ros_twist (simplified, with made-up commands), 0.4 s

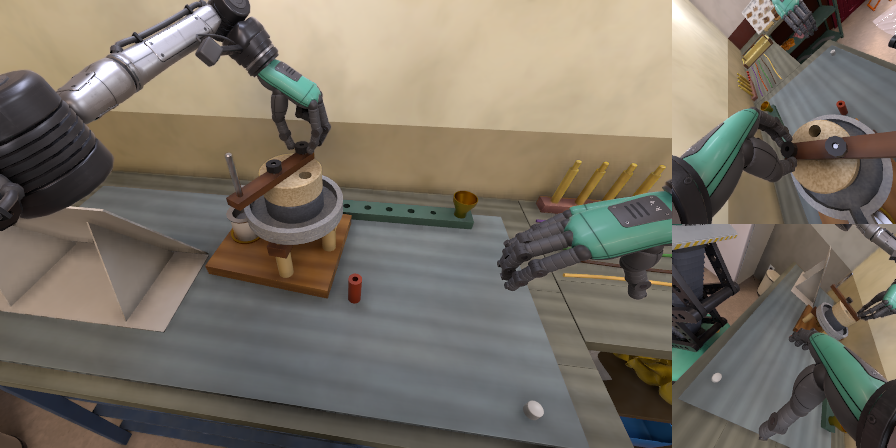R 384 -245 215, 0 0 -100, -1 100 0, 96, tips 15 -27 114, 21 120 115, 4 120 116, -13 121 113, -28 117 92. L 620 147 267, 1 0 -100, 5 100 0, 23, tips 16 -27 124, 24 -65 126, 7 -64 126, -10 -43 56, -22 -42 51. Base. Head 8 38. Camera 125 11 539, 72 11 -68, 14 -99 -1

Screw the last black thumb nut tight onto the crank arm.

right_twist: {linear: {x: 0.000, y: 0.000, z: 0.000}, angular: {x: 0.00, y: 0.00, z: 0.00}}
right_gripper: {position: 0.096}
right_thumb: {thumb_x: 0.000, thumb_y: 0.000, thumb_z: 0.000}
right_index: {index_x: 0.000, index_y: 0.000, index_z: 0.000}
right_middle: {middle_x: 0.000, middle_y: 0.000, middle_z: 0.000}
right_ring: {ring_x: 0.000, ring_y: 0.000, ring_z: 0.000}
right_little: {little_x: 0.000, little_y: 0.000, little_z: 0.000}
left_twist: {linear: {x: 0.000, y: 0.000, z: 0.001}, angular: {x: 0.01, y: -0.02, z: 1.56}}
left_gripper: {position: 0.030}
left_thumb: {thumb_x: 0.000, thumb_y: 0.002, thumb_z: 0.000}
left_index: {index_x: 0.001, index_y: -0.010, index_z: 0.000}
left_middle: {middle_x: 0.000, middle_y: -0.007, middle_z: 0.000}
left_ring: {ring_x: 0.000, ring_y: 0.001, ring_z: 0.005}
left_little: {little_x: -0.001, little_y: 0.001, little_z: 0.004}
cmd_vel: {linear: {x: 0.000, y: 0.000}, angular: {z: 0.000}}
head: {pan: 0.00, tilt: 0.00}
